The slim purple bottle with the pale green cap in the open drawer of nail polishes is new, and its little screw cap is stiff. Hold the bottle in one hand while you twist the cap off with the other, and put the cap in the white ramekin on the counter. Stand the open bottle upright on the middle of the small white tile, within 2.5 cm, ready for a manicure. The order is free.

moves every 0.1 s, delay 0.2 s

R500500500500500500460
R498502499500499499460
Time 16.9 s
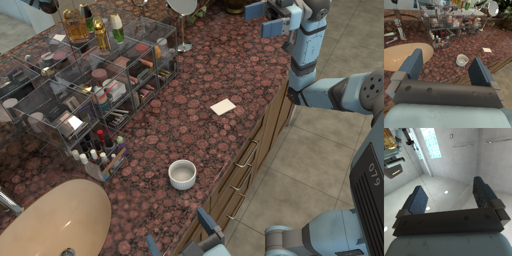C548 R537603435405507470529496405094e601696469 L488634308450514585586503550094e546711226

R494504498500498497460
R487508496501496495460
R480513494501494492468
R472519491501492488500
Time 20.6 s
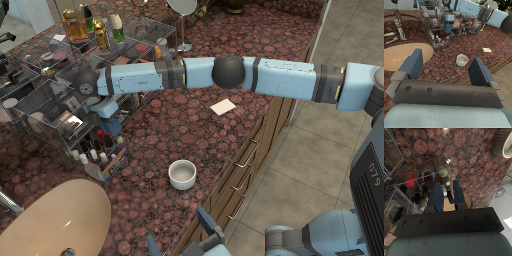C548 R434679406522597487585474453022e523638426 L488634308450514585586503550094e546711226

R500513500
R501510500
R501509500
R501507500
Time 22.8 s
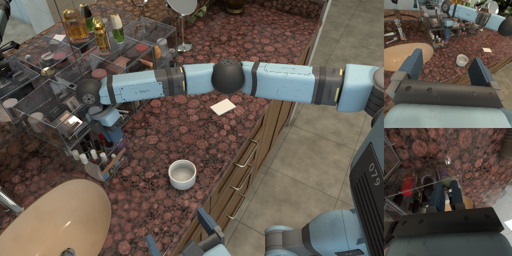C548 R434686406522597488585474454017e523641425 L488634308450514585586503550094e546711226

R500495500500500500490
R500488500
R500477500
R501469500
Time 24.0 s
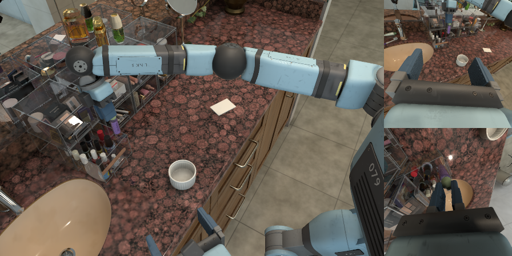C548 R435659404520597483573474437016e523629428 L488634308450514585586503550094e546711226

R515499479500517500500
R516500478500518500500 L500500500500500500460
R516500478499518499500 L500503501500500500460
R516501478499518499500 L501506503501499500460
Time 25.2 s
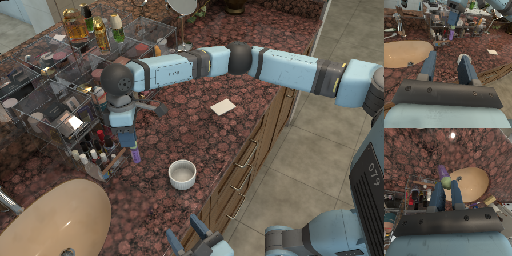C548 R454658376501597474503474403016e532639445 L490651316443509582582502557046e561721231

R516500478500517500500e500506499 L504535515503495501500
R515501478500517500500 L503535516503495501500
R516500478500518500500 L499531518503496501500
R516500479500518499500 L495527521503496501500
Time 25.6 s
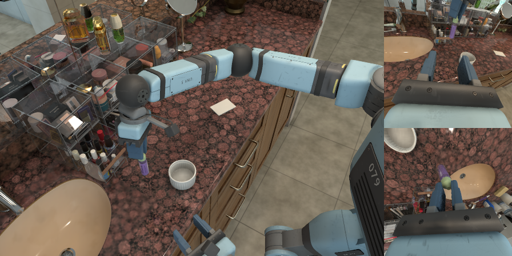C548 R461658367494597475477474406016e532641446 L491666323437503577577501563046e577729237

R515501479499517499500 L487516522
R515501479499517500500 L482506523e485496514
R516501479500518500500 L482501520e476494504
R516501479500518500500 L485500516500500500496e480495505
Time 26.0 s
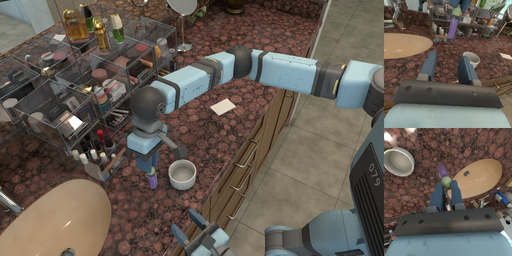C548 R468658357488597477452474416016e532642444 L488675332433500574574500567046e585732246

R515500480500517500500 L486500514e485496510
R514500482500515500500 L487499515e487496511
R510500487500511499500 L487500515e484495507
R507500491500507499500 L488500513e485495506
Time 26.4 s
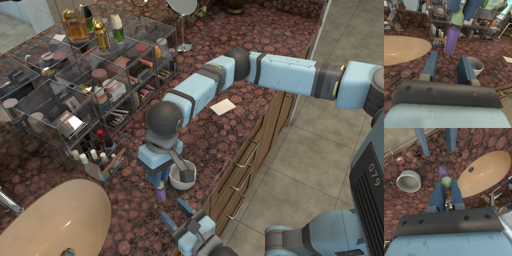C548 R475658348482597481432474432016e530642441 L481676340433500574574500567042e577729249

R503500496500504500500 L491500509
R501500499 L494500506
L497500503
hold
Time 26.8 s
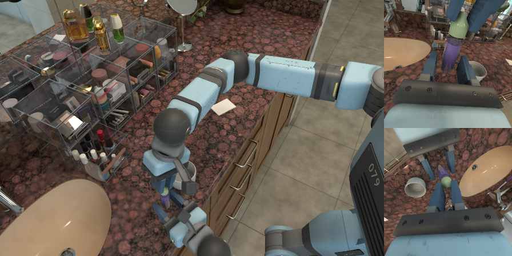C548 R477659345480597483425474439016e529642439 L476676345433500574574500567042e571727253

hold
L501500500500500500460
L500500500500500500460
L500500500500500500460
L500500500500500500462
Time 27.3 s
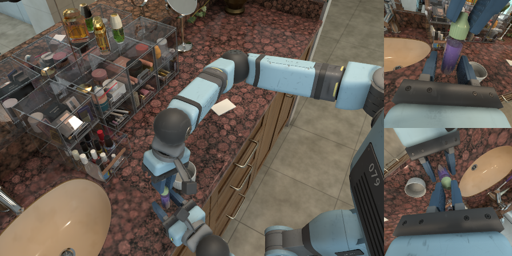C548 R477659344480597483425474439016e529642439 L476676345433500574574500567042e570727253

hold
hold
L500500500500500500500
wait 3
R500500500500500500514
hold
hold
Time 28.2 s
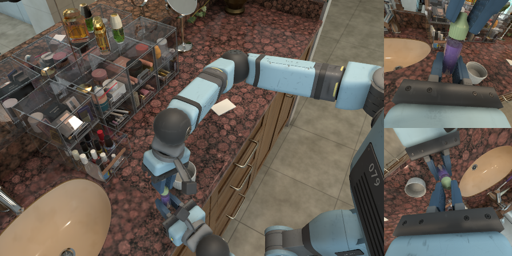C548 R477659344480597483425474439015e528642438 L476676345433500574574500567022e570727253

hold
hold
hold
R501501499502502497500
R502502496506505492500
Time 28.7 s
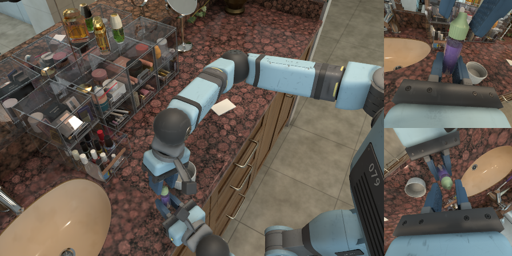C548 R477659344480597483425474439029e528642438 L476676345433500574574500567022e570727253

R502502494509507488500
R503502494511508486500e489480479 L500500499
R502503497508518489500e493466489
R501502500503536495500e498474498
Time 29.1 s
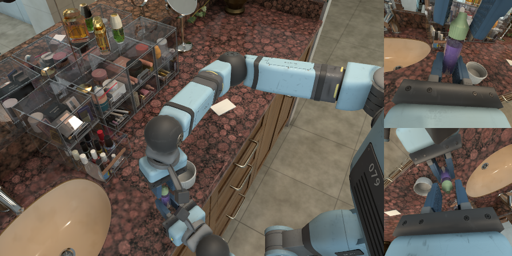C548 R478660343493600494418491443029e526640433 L476676345433500574574500567022e570727253

R500501501500547499500
R500501500500550500500
R500502500500539500500
R500500499500518500500
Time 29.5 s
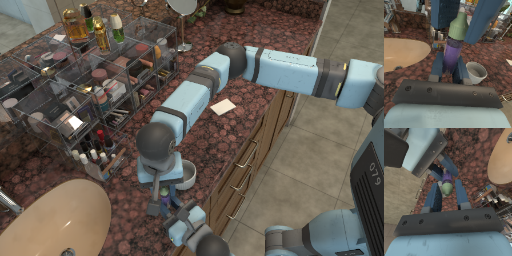C548 R478660343500600500400500496029e524630430 L476675345433500574574500567022e571726253

R500500500
hold
R500500500500500500470
hold
hold
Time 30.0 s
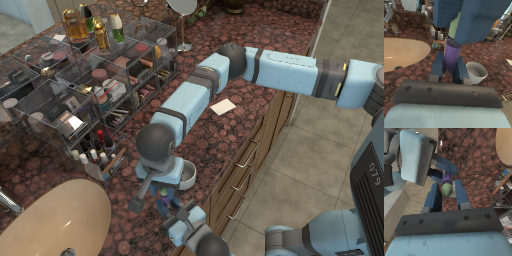C548 R478661342500600500402500522029e524631430 L476676345433500574574500567022e571727253

hold
hold
hold
R500500500500493500500 L500500500500501500500
R500500500500480500500 L500500500500503500500
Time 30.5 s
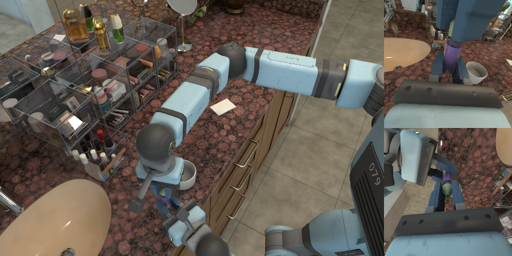C548 R479661342500600500402500522018e524631430 L476676345433500574574500567022e571727253

R500500500500466500500 L501500501500505500500
R500500500500454500500 L501500501500507500500
R500499500500448500500 L501500501500508501500
R500500500500447500500 L501500500500508501500
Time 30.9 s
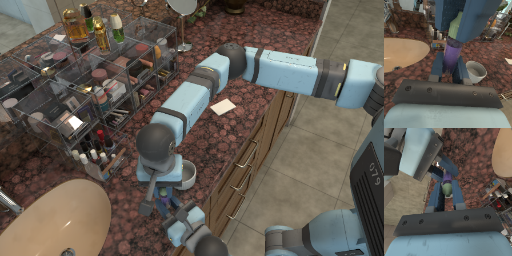C548 R478661342500600500400500494018e524631430 L476676345435500576576500565022e568726250

R500500500500448500500 L501500501500507500500
R500499500500448500500 L501500501500507500500
R500499500500447500500 L501500501500507500500
R500499500501447500500 L501500500500507500500
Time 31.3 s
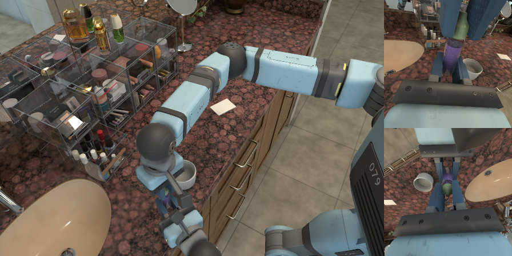C548 R478661342499600500435499424018e524630430 L476676346445500583583500555022e560722240

R500500500501448500500 L501500500500507500500
R500500500500448499500 L501500500500507500500
R500500501500447499500 L501500500499508500500
R500499501501447500500 L501500500499508500500
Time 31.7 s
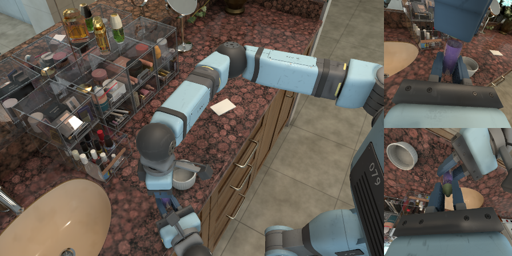C548 R478660342500600500510500400018e524630430 L477676346454500589589500546022e552716231

R500499500501448501500 L501499500500507500500
R500499500501448500500 L501500500500507500500e481480481
R500500501501447500500 L501500500500507500500
R500500501500447500500 L501500499500507500500e486483487
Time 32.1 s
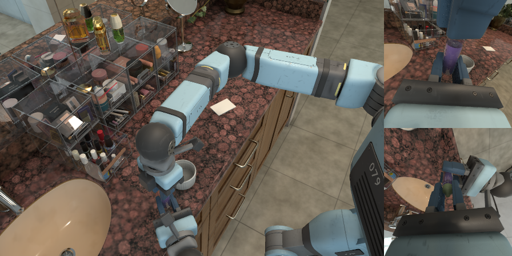C548 R479660342500600500579500438018e524630430 L477676346464500593593500536022e544708223

R500499501500448500500 L501500499500507500500
R500499501501448500500 L501500499500507500500e494493497
R500499501501447501500 L501500500500507500500
R499500501500447500500 L501500499500507500500
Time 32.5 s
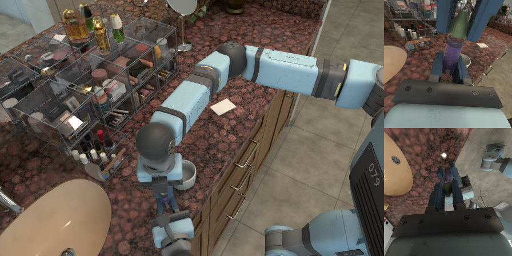C548 R479660342500600499599500514018e524630430 L477676346475500597597500525022e537701217

R500500501501448500500 L502500500500507499500
R499499501501448501500 L502500500500507500500
R500500500500447500500 L502500500501507500500
R499499501500448500500 L502500500500507500500
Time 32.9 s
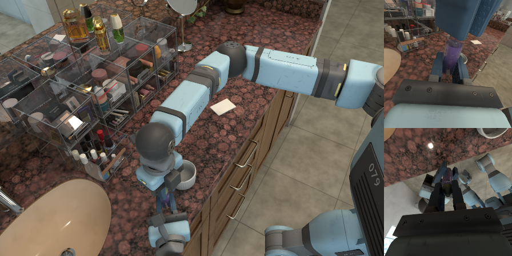C548 R479660342500600500558500581018e524630430 L478676346485501599599500515022e537701219

R499499501500448501500 L502500500500507500500
R499499500500447501500 L502500500500508500500
R499499500500447500500 L502500500500508501500
R499498500500447500500 L501500500500507501500
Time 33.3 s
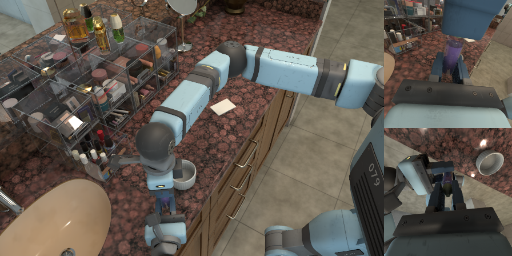C548 R479660342500600500481500598018e524629430 L478676346496500600600500504022e537702222

R500497500500460501500 L502500500500505500500
R500494500500481501500
R500494500
hold
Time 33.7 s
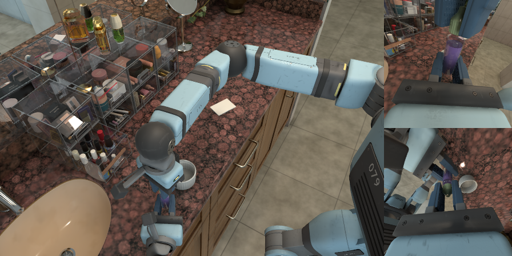C548 R479659342500600500420500560018e524629430 L479676346506500600600500494022e536702224

hold
hold
R500495500
R501490501500501500500
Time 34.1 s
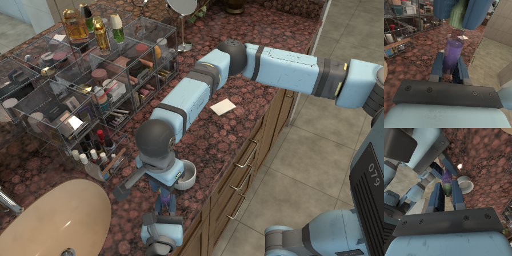C548 R478658342500600500418500557018e524628430 L479676346507500600600500493022e536702225

R502489508500502500500
R504490518500503499500
R506496530500504499500
R508504540500504500500
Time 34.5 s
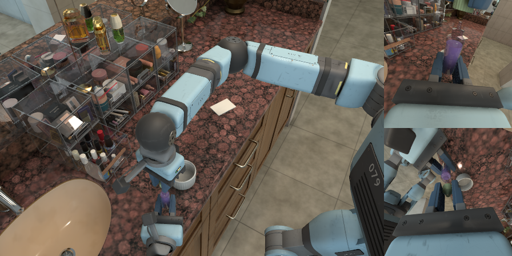C548 R479654345500600500419500559018e524627431 L479676346506500600600500494022e536702225

R510510545500504500500
R510514545500504500500
R509522541500505499500
R507531535500505499500
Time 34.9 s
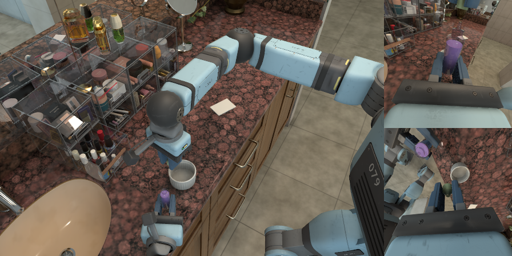C548 R483656362500600500423500563018e531628445 L479676346506500600600500494022e536702224

R505539525501505500500
R504544518501504500500
R503546513500504500500e512517512
R502546510500504500500
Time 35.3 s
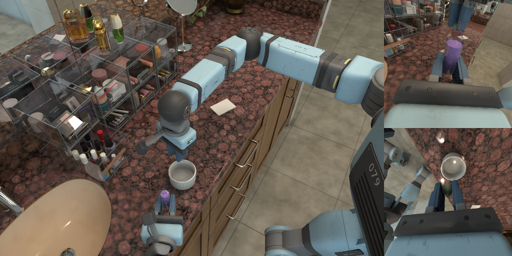C548 R486671376500600500428500569018e541635458 L479676346506500600600500494022e536702224

R502540508500504500500
R502533506500503500500
R501522504500502500500
R500513503
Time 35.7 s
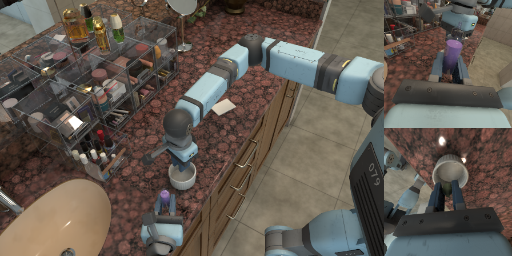C548 R487690381501600500432500573018e545643462 L479676346506500600600500494022e536702225

R500505501
hold
hold
hold
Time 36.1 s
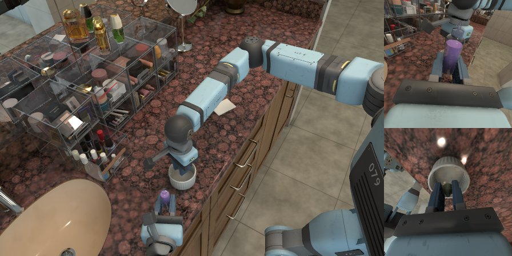C548 R487695382501600500433500574018e546646462 L479676346506500600600500494022e536702225

R500504500500501500500
R500510500500502500500
R500518501500504500500
R500523501500505501500
R500520500499504501500
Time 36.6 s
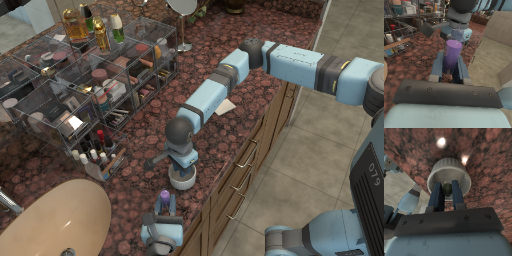C548 R487698381501600500434500576018e546647462 L479676346506500600600500494022e536702225

R500515500
R500509500500501500500
R500506500500501500510
R500504500500500500508
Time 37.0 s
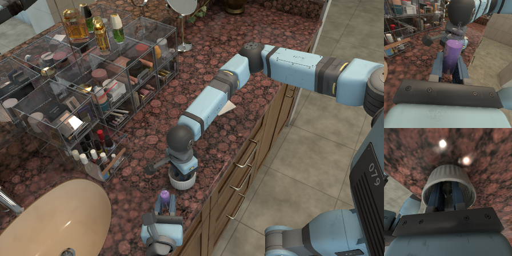C548 R487706382500600499438500579018e547651462 L479676346506500600600500494022e536702225

hold
hold
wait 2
R500495500500502500500
R500490500500505500500
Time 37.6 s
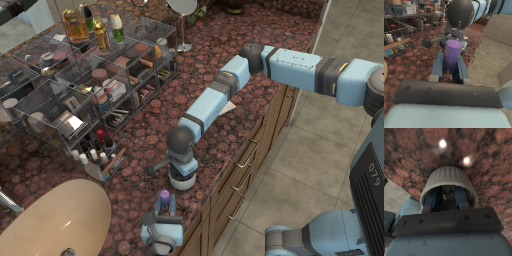C548 R487708382500600499438500579026e547652462 L479676346506500600600500494022e536702225

R500482500501509500500
R500474500500512500500
R499466497499511502500
R499461494498508504522
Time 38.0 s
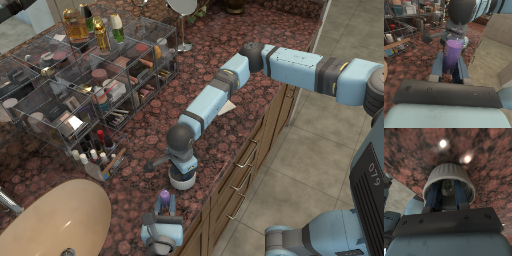C548 R488703382500600500445500583026e547650462 L479676346506500600600500494022e536702225

R499456490496504507500
R498452488494501510500
R497450487494500511500
R497450484495500511500
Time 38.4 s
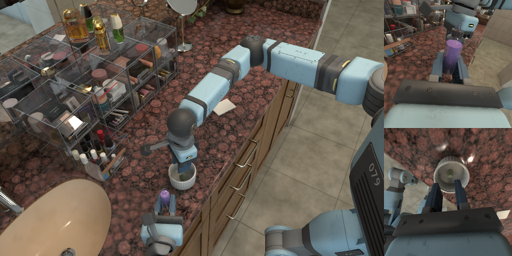C548 R487686379493600497456500590037e547644463 L479676346506500600600500494022e536702225

R497454477494500512500
R496461469493500512500
R496472459494500512500
R496482453494500512500
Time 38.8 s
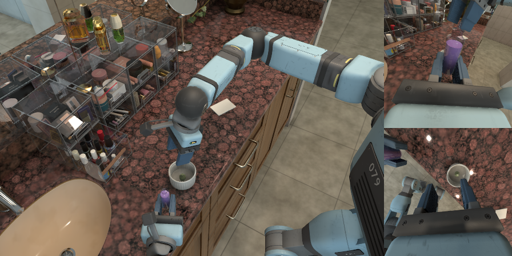C548 R486664371475596488456500590048e545637463 L479676346506500600600500494022e536702225

R495492454494500511500e481498476
R494499461495500509500
R492508471497500506500
R490515480
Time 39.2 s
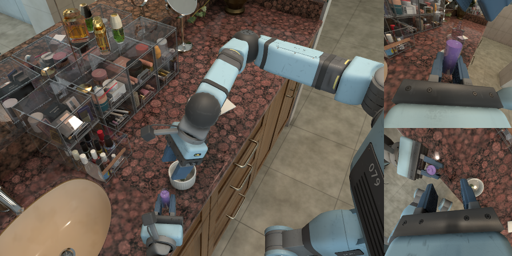C548 R484655352459589480456500590048e537635453 L479676346507500600600500493022e536702225

R488521488
R488522493
R491517496
R494512497
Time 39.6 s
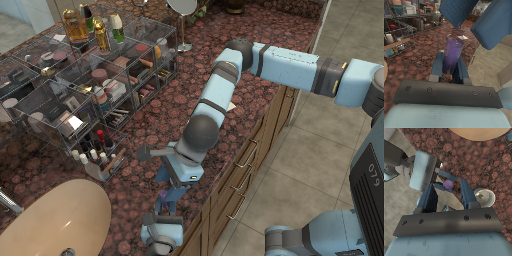C548 R479661342454586478456500590048e532638446 L479676346506500600600500494022e536702224

R497506498
hold
hold
R500500501500500500460
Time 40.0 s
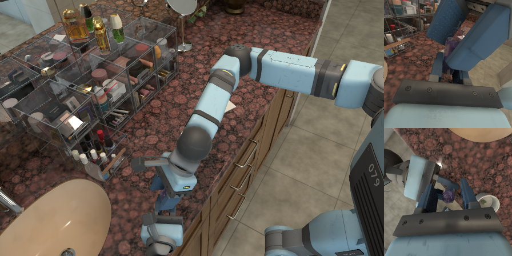C548 R476667341454586477456500590048e532641444 L479676346506500600600500494022e536702224

R500500500500500500460
R500500500500500500460
R500500500500500500460
R500500500500500500475
hold
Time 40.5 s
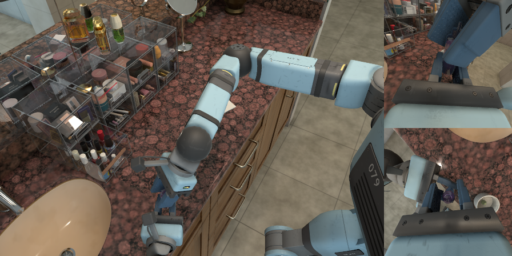C548 R476667341454586477456500590025e532641444 L479676346506500600600500494022e536702224

hold
hold
hold
hold
L500500500500501500526
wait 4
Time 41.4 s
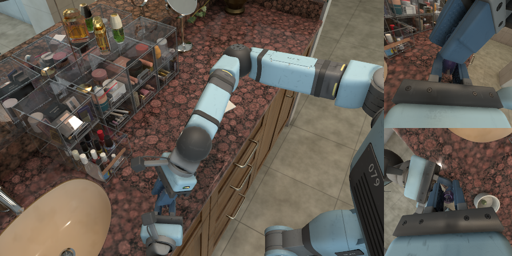C548 R476667341454586478456500590022e532641444 L479676346507500600600500493028e536702225

hold
R500500503 L500500498
R501499509500501500500 L499500494
R502499518500503500500 L499500487
R504499530500505500500 L499500479
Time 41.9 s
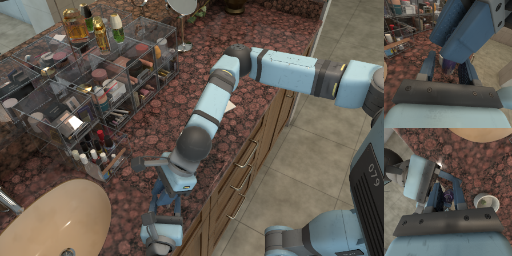C548 R476667341454586477456500590022e532641445 L479676346507500600600500493048e536702224

R508501540500507500500 L499500473
R513503548500509500500 L499499471
R517504551500509500500 L499499471
R519505551500509500500 L498500470
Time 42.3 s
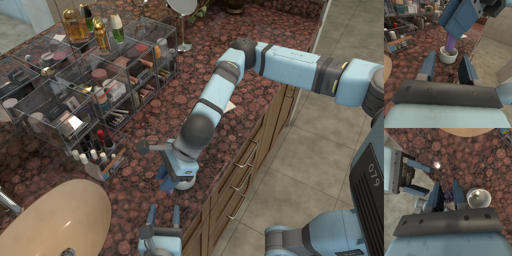C548 R478667354452586481463500593022e538641454 L478676337507500600600500493048e538702218

R520506551500509500500 L498500471
R520507551500509500500 L499500472
R520506551500510500500 L499500477
R520506551501510499500 L499500484
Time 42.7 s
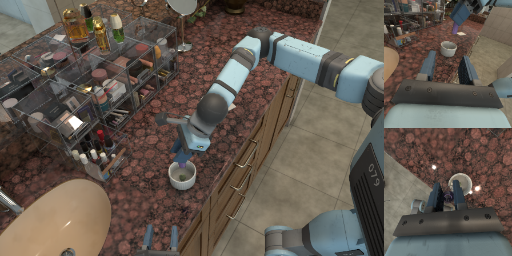C548 R487669377450586487476500597022e555641471 L477675324507500600600500493048e542702209

R520507551501509499500 L499500492
R521507551500509500500
R521506551500510500500 L500500500
R520506551500510500500
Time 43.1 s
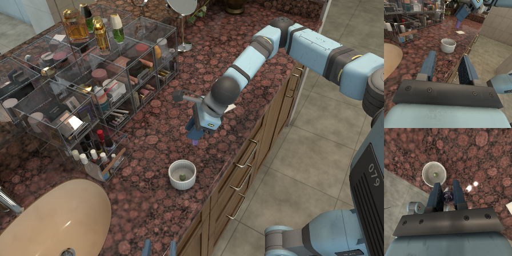C548 R496672399449586495490500600022e575640484 L477675317507500600600500493048e545701205

R520506551500509500500
R520506551500509500500
R521506551500509500500
R521506551501509500500
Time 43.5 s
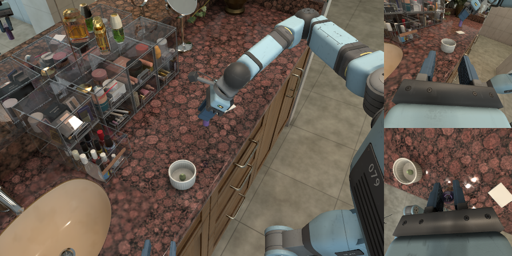C548 R505675422448586502505500600022e599637493 L477675316507500600600500493048e545701205

R521506551501509500500
R520507551500510500500
R519513547500509500500
R517524541500507500500
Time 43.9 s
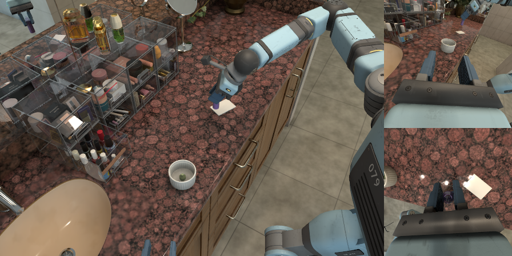C548 R515677445449585510519500598022e622631495 L477675316507500600600500493048e545701205

R512532529500505499500
R506535517
R502530507
R501520502
